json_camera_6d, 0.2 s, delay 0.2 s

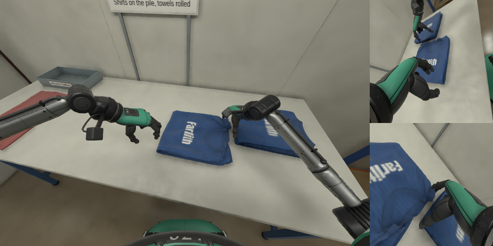R 205 10 594, 1 67 74, -13 -73 67, 96, tips 15 -12 123, 24 106 124, 6 106 125, -10 40 66, -22 39 60. L -138 53 467, 0 67 74, -92 29 -26, 52, tips 15 -13 124, 24 -80 125, 6 -80 125, -10 -40 66, -21 -39 60. Base. Head 0 43. Camera 1343, 0 -67 -74
{"right": {"position": [0.205, 0.010, 0.594], "rotation": [-0.991, 0.107, -0.082, -0.134, -0.733, 0.666], "gripper": 0.096, "thumb": [0.015, -0.012, 0.123], "index": [0.024, 0.106, 0.124], "middle": [0.006, 0.106, 0.125], "ring": [-0.010, 0.040, 0.066], "little": [-0.022, 0.039, 0.060]}, "left": {"position": [-0.138, 0.053, 0.467], "rotation": [0.390, 0.683, -0.618, -0.921, 0.292, -0.259], "gripper": 0.052, "thumb": [0.015, -0.013, 0.124], "index": [0.024, -0.080, 0.125], "middle": [0.006, -0.080, 0.125], "ring": [-0.010, -0.040, 0.066], "little": [-0.021, -0.039, 0.060]}, "base": [0.000, 0.000, 0.000], "head": [0.001, 0.752]}

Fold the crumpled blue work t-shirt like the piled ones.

{"right": {"position": [0.201, -0.011, 0.592], "rotation": [-0.978, 0.160, -0.130, -0.206, -0.723, 0.660], "gripper": 0.096, "thumb": [0.015, -0.012, 0.123], "index": [0.024, 0.106, 0.125], "middle": [0.006, 0.106, 0.125], "ring": [-0.010, 0.040, 0.066], "little": [-0.021, 0.039, 0.060]}, "left": {"position": [-0.138, 0.053, 0.467], "rotation": [0.390, 0.683, -0.618, -0.921, 0.292, -0.259], "gripper": 0.052, "thumb": [0.015, -0.013, 0.124], "index": [0.024, -0.080, 0.125], "middle": [0.006, -0.080, 0.125], "ring": [-0.010, -0.040, 0.066], "little": [-0.021, -0.039, 0.060]}, "base": [0.000, 0.000, 0.000], "head": [-0.001, 0.751]}
